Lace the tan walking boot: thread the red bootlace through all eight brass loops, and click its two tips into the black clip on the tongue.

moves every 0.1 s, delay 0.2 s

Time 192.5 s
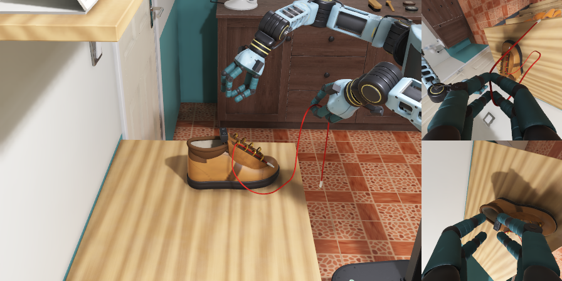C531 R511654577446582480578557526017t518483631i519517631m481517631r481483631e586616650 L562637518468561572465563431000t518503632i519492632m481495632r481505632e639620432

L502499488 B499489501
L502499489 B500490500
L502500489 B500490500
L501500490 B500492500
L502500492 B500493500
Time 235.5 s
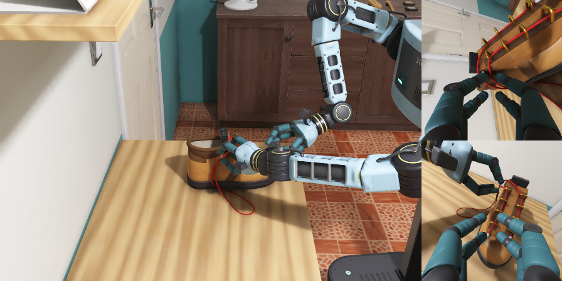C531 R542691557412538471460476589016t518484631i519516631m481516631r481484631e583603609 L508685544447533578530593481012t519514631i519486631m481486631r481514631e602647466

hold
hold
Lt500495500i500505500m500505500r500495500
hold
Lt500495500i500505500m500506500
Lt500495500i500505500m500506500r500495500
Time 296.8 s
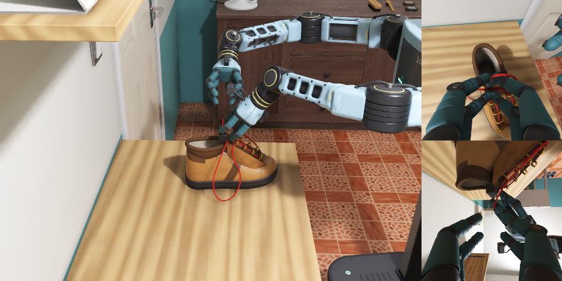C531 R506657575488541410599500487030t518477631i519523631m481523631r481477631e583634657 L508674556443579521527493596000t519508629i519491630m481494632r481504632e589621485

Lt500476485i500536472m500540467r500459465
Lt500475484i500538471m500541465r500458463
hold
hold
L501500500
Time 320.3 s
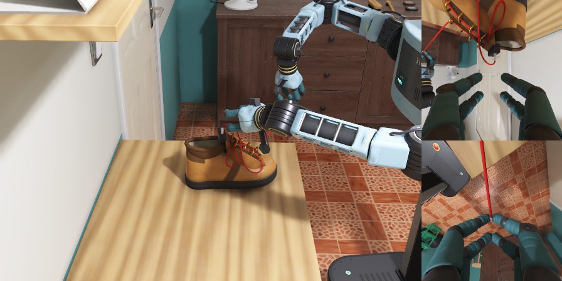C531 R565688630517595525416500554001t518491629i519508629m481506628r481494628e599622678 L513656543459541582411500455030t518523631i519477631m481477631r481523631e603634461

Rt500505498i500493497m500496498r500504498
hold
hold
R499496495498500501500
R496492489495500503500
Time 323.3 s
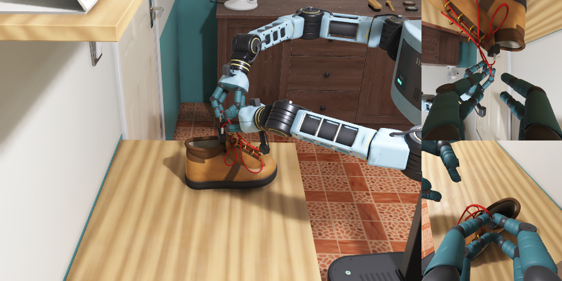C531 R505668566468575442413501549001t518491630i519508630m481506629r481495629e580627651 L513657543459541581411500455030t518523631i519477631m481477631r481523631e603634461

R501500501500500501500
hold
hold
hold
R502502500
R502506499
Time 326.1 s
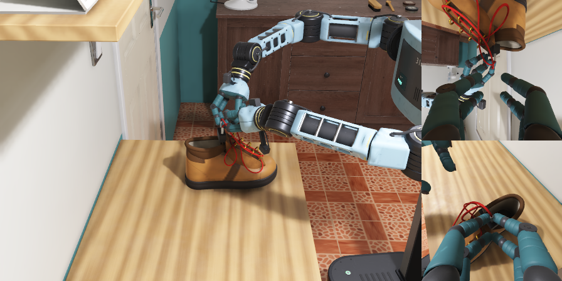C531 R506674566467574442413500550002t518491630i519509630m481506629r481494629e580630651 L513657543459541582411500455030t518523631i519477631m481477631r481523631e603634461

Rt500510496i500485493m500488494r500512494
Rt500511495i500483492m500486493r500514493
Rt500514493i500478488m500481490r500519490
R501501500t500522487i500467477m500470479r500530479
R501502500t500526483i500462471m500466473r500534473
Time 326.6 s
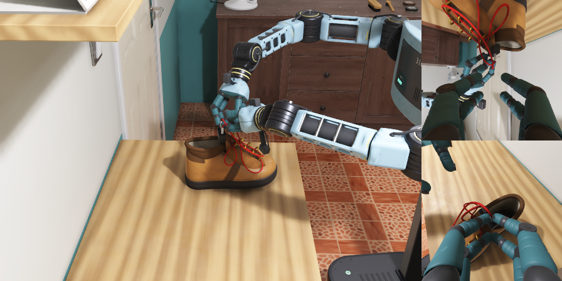C531 R506674566467574442413500550001t518492630i519509630m481506629r481495629e580630651 L513657543459541582411500455030t518523631i519477631m481477631r481523631e603634461

R501503500t500523485i500465474m500469476r500531476
R501504500t500525483i500462470m500466472r500534472
R501505500t500525484
R500506500
R500507500
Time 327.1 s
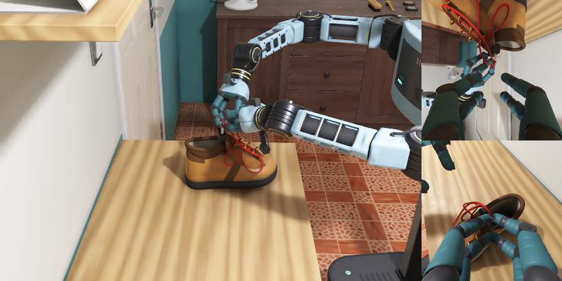C531 R506674566467574442413500550000t518493629i519509630m481505629r481495629e580630651 L513656543459541582411500455030t518523631i519477631m481477631r481523631e603634461

R500507499
R501507499
R501508499
hold
hold
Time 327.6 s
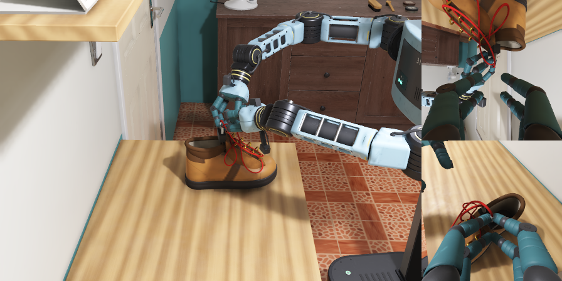C531 R506675566466574441413500550000t519493629i519509630m481505629r481495629e580631651 L513656543459541582411500455030t518523631i519477631m481477631r481523631e603634461

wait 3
R500502500
R501500500
hold
R501500500
hold
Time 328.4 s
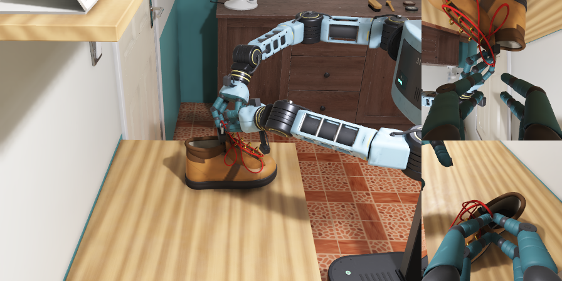C531 R506676566467574442413500550000t518493629i519509630m481504628r481495629e580631651 L513657543459541582411500455030t518523631i519477631m481477631r481523631e603634461

hold
Rt500520488i500467477m500472480r500529479
R501500500t500515492i500474484m500479487r500522486
R501499500t500512495i500479489m500483491r500518490
R501498500t500510496i500482491m500486493r500514492
Rt500509497i500484493m500489495r500512494
R501497500t500506498i500488495m500492496r500508496
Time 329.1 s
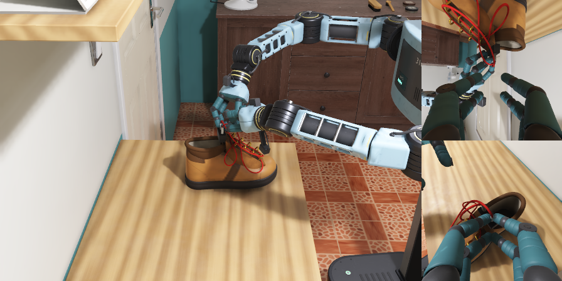C531 R506676566467574442413500550000t518492629i519509630m481505629r481495629e580631651 L513656543459541582411500455030t518523631i519477631m481477631r481523631e603634461

Rt500504499i500492497m500495498r500505498
Rm500496498
R501498500t500503499i500494498m500497499r500503499
Rt500504498i500493497m500496498r500504498
Rt500505498i500492497m500495498r500505498
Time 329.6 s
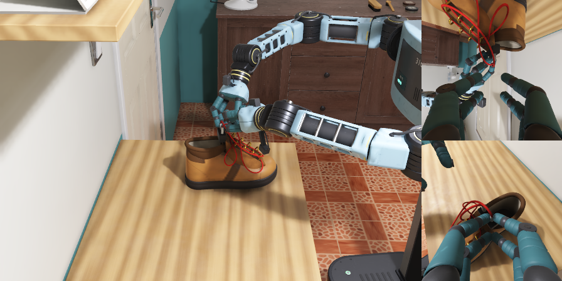C531 R506675566467574442413500550002t518491631i519510631m481506629r481494630e580631651 L513657543459541582411500455030t518523631i519477631m481477631r481523631e603634461

Rt500506498i500490496m500494497r500507497
Rm500493497
Rt500505498i500492497m500495498r500505498
Rt500502499i500498499m500498499r500502499
Rt500499500i500501500m500501500r500499500
Rt500497500i500503500m500503500r500496500
Rt500495500i500505500m500505500r500495500
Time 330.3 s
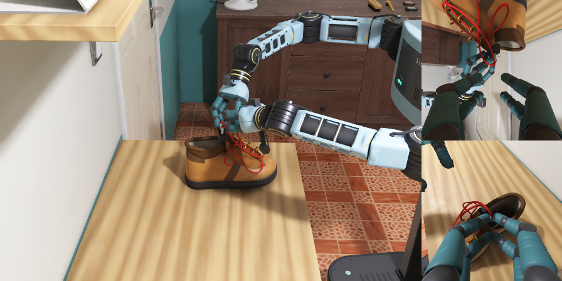C531 R506675566467574442413500550003t518491631i519510631m481507630r481493630e580631651 L513657543459541582411500455030t518523631i519477631m481477631r481523631e603634461

hold
Rm500505501r500496501
Rm500504501r500496501
Rt500499500
Rm500502501
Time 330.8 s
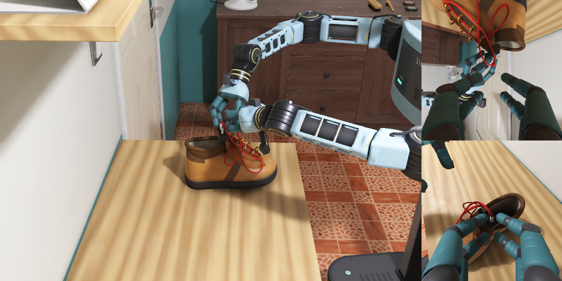C531 R506675566467574442413500550013t518486631i519515631m481512630r481488630e580630651 L513657543459541582411500455030t518523631i519477631m481477631r481523631e603634461

Rm500502500r500498500
L503496498
Rt501497500i500503500m500504500r500497500 L504491495
R502498501 L507484490
R503495503 L510477485
R504491506t500499500m500501500 L512473481
R506486510t500494500i500506499m500506500r500493500 L512470479
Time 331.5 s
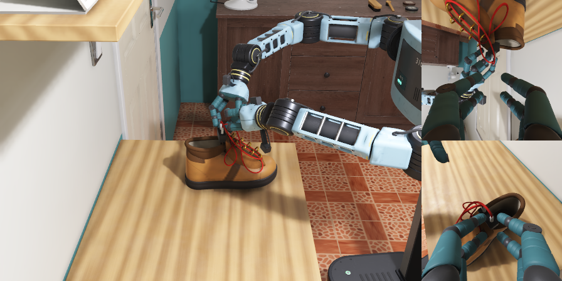C531 R506675566467574442413500550018t519483631i519517631m481517631r481483631e580630651 L514654541459541581411500455030t518523631i519477631m481477631r481523631e605633460

R508481515t500492500i500507499m500507500r500492500 L513470479500500500500
R509475522i500506500 L513470480
R510469528i500504500m500504500 L512471480
R511465533 L511472481
R511464535 L509478486
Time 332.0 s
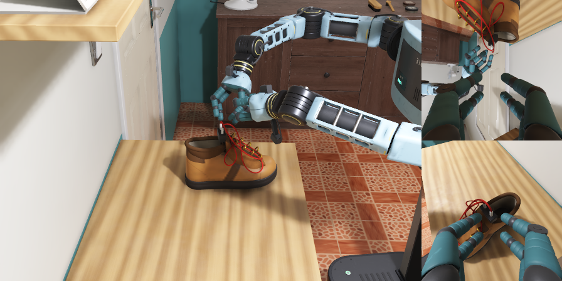C531 R508669571466574442413500550032t519475631i519524631m481524631r481476631e582628656 L519642532458541581411500454030t518523631i519477631m481477631r481523631e611629454

R511463536 L507484490
R510464535
R510465533e513489517 L502496498
R508472526e510491512
R506480518e508491508
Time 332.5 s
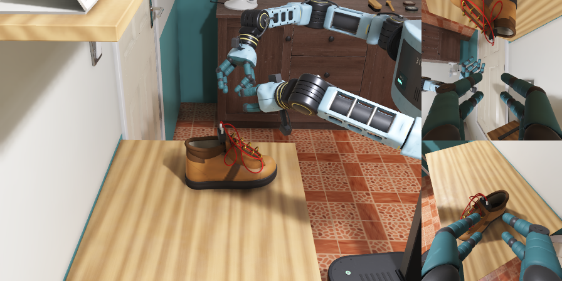C531 R512653586466574442413499550035t519474631i519526631m481526631r481475631e589623667 L522633526458541581411500454030t518523631i519477631m481477631r481523631e614626452

R504490509e502496502
hold
R501498501
hold
hold
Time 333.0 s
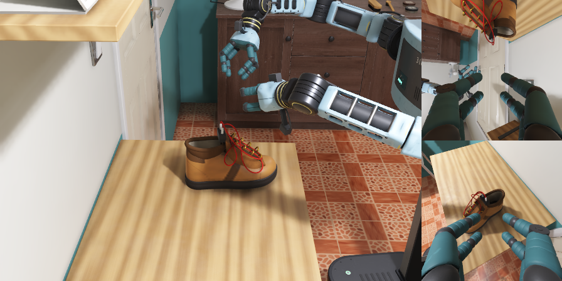C531 R515645593467574442413500550035t519474631i519526631m481526631r481475631e592620671 L522633526458541581411500455030t518523631i519477631m481477631r481523631e614626452

hold
hold
hold
hold
hold
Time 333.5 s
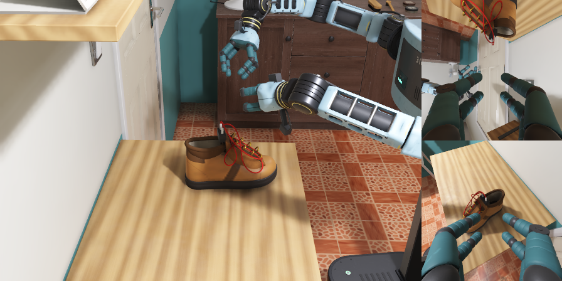C531 R515645593467574442413500550035t519474631i519526631m481526631r481475631e592620671 L522633526458541581411500455030t518523631i519477631m481477631r481523631e614626452

hold
hold
hold
hold
hold
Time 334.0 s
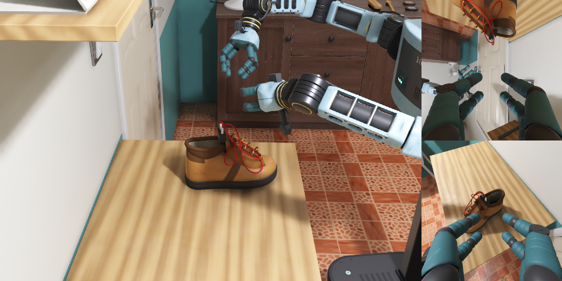C531 R515645593467574442413500550035t519474631i519526631m481526631r481475631e592620671 L522633526458541581411500455030t518523631i519477631m481477631r481523631e614626452

done
